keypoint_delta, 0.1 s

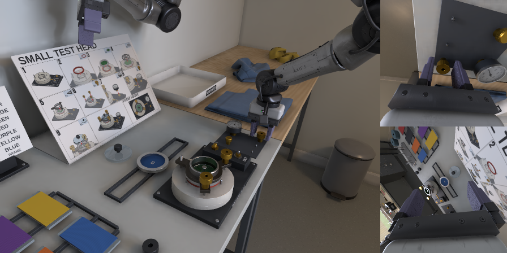R -253 149 732, 3 84 -54, -45 50 74, 94. L 254 429 754, 0 100 -1, -86 0 50, 39. Base. Camera 464, 3 49 87, 100 -6 0

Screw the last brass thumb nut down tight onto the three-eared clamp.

R500500500 L500500500521500488480500512 B500500500
